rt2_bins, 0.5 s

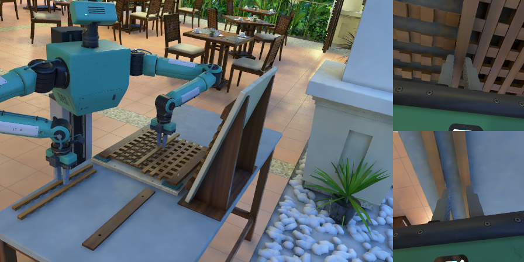R 384 -346 46, 0 0 -100, 96 27 0, 26. L 423 139 65, 0 1 -100, 96 27 0, 17. Base. Camera 1467 -943 863, -56 71 -43, 74 66 13

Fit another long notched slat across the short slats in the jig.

0 137 131 109 128 128 128 196 128 128 115 128 128 128 235 128 128 128
